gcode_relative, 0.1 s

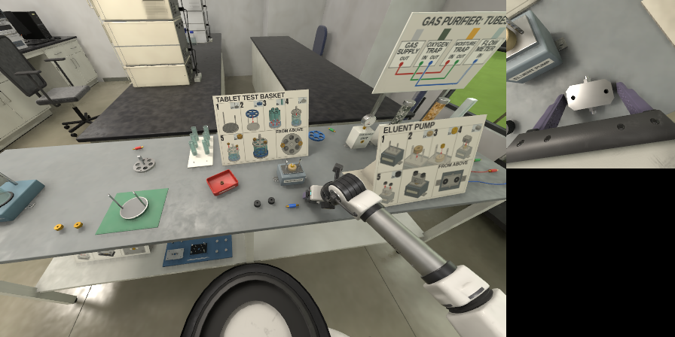R 625 -234 21, 49 -4 -87, -8 -100 0, 92. Base. Camera 251 3 557, 70 2 -72, 3 -100 0

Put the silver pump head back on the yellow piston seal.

G91 G1 X0.0 Y0.0 Z0.0 A0.0 B0.0 C0.0 S52.5
